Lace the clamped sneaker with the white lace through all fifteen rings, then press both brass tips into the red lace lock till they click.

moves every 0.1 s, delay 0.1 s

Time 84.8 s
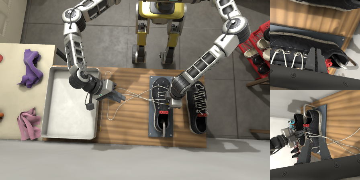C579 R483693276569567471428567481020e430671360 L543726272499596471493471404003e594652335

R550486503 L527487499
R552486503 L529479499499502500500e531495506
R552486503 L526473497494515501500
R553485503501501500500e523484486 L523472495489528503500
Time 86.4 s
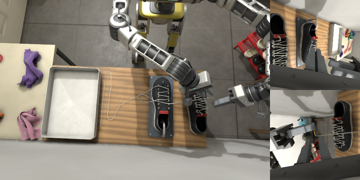C579 R572675276569567472428568484020e485655341 L577679267428566481431433528003e635663344

R512511496 L499500500
R503504498499501500500
hold
R500499500500500500500
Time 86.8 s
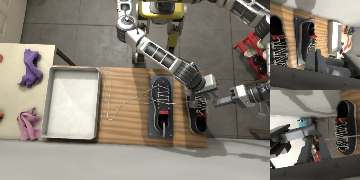C579 R575678275569567471428567484020e488656341 L576679267428566481431433528003e635663344

hold
hold
R505506499501501500500
R510511498
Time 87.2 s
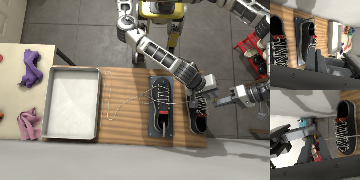C579 R576678275569567472428568485020e490657341 L576679267428566481431433528003e635663344

R509510498501501499500
R505506498
hold
hold
